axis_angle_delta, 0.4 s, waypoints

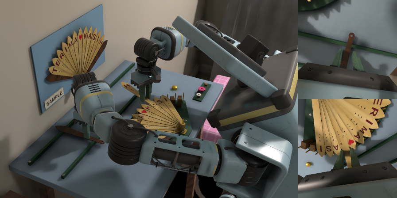R 533 -37 893, 1 -1 -100, 41 91 0, 18. L 645 190 844, 0 -2 -100, 0 100 -2, 30. Base. Camera 45 1042 1700, 33 -75 -57, -91 -42 3

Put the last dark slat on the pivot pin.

right position: -9.1 -1.1 -0.1; rotation: 0.02 0.00 -1.00 20.5; gripper: 1.2
left position: 0.0 0.0 0.0
base: 0.0 0.0 0.0
